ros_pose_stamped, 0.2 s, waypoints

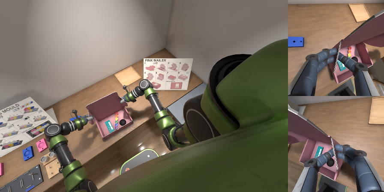R 536 -125 211, 46 39 -79, 37 -90 -22, 0, tips 0 -7 144, 12 5 144, -12 9 145. L 535 132 211, 46 -39 -79, -38 -90 22, 0, tips 0 7 144, 12 -5 145, -12 -9 145. Base. Camera 90 -35 1022, 42 -26 -87, -52 -85 0
right_pose: {position: {x: 0.5360, y: -0.1247, z: 0.2107}, orientation: {x: -0.935, y: -0.152, z: -0.275, w: 0.165}}
right_gripper: {position: 0.0000}
right_thumb: {thumb_x: 0.0000, thumb_y: -0.0071, thumb_z: 0.1442}
right_index: {index_x: 0.0115, index_y: 0.0053, index_z: 0.1443}
right_middle: {middle_x: -0.0115, middle_y: 0.0093, middle_z: 0.1454}
left_pose: {position: {x: 0.5349, y: 0.1321, z: 0.2106}, orientation: {x: 0.934, y: -0.156, z: 0.275, w: 0.165}}
left_gripper: {position: 0.0000}
left_thumb: {thumb_x: 0.0000, thumb_y: 0.0074, thumb_z: 0.1444}
left_index: {index_x: 0.0115, index_y: -0.0050, index_z: 0.1446}
left_middle: {middle_x: -0.0115, middle_y: -0.0092, middle_z: 0.1450}
base: {forward: 0.0000, left: 0.0000, turn_left: 0.000}

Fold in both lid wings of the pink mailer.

right_pose: {position: {x: 0.5314, y: -0.1144, z: 0.2089}, orientation: {x: -0.948, y: -0.058, z: -0.251, w: 0.189}}
right_thumb: {thumb_x: 0.0000, thumb_y: 0.0144, thumb_z: 0.1313}
right_index: {index_x: 0.0115, index_y: -0.0110, index_z: 0.1363}
right_middle: {middle_x: -0.0115, middle_y: -0.0087, middle_z: 0.1377}
left_pose: {position: {x: 0.5308, y: 0.1222, z: 0.2089}, orientation: {x: 0.948, y: -0.062, z: 0.249, w: 0.190}}
left_thumb: {thumb_x: 0.0000, thumb_y: -0.0135, thumb_z: 0.1327}
left_index: {index_x: 0.0115, index_y: 0.0110, index_z: 0.1360}
left_middle: {middle_x: -0.0115, middle_y: 0.0077, middle_z: 0.1369}
base: {forward: -0.0001, left: 0.0000, turn_left: 0.000}
